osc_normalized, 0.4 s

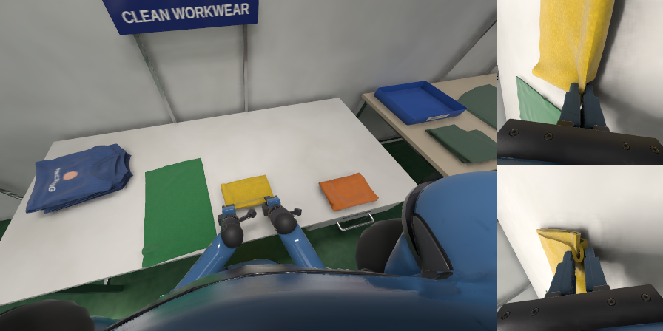R 400 -170 847, 69 0 -72, -72 0 -69, 18. L 400 9 848, 69 0 -72, -72 0 -69, 8. Base. Head -12 55. Camera 101 -15 1596, 56 -12 -82, -21 -98 0

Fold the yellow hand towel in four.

[-0.099, 0.000, 0.024, 0.006, 0.019, -0.014, 0.31, -0.099, -0.001, 0.021, 0.003, 0.010, -0.015, 0.33, 0.000, 0.000, 0.000, 0.000, 0.000]
